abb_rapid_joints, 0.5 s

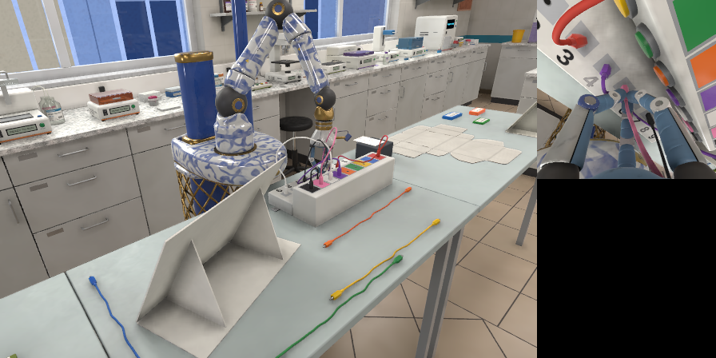R joints -83 32 -45 134 37 28 74, 305 202 80, 4 -8 -100, 41 -91 9, 0, tips 0 -9 147, 4 6 147, -6 5 147. Torso joints 583. Base. Camera 1072 -686 593, -70 58 -42, 65 76 -4
MoveAbsJ [-82.8,31.7,-44.5,134.3,37.2,28.4,74.4], vmax, fine, tool0;
g_MoveTo 0.3;
Set_thumb [0.0,-9.1,146.7];
Set_index [4.2,5.7,146.7];
Set_middle [-6.4,5.2,146.6];
Set_torso [583.3];
Set_base [0.0,0.0,0.0];

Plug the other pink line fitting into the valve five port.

MoveAbsJ [-84.4,30.9,-46.2,134.5,35.6,29.4,75.7], vmax, fine, tool0;
g_MoveTo 0.0;
Set_thumb [0.0,-2.1,143.7];
Set_index [-2.7,-1.2,142.7];
Set_middle [0.5,-0.7,142.6];
Set_torso [582.1];
Set_base [0.0,0.1,0.0];
